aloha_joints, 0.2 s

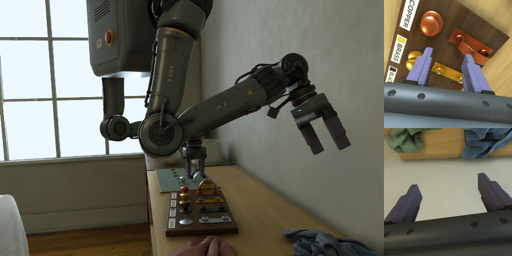R joints -24 5 30 139 -1 -98 0, 284 -480 327, 21 -39 -90, 42 86 -27, 94. L joints -9 -3 1 101 -54 -93 -51, 348 171 120, 0 0 -100, 97 -26 0, 50. Torso joints 604. Base. Camera -396 -874 448, 57 81 -9, 82 -58 -3
[-0.156, -0.046, 0.009, 1.754, -0.951, -1.622, -0.896, 0.53, -0.420, 0.083, 0.527, 2.420, -0.015, -1.719, 0.008, 1.00, 0.604, 0.000, 0.000, 0.000]

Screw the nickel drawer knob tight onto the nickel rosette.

[-0.103, -0.047, 0.112, 1.707, -0.856, -1.612, -0.824, 0.53, -0.421, 0.083, 0.526, 2.421, -0.015, -1.719, 0.009, 1.00, 0.604, 0.000, 0.000, 0.000]
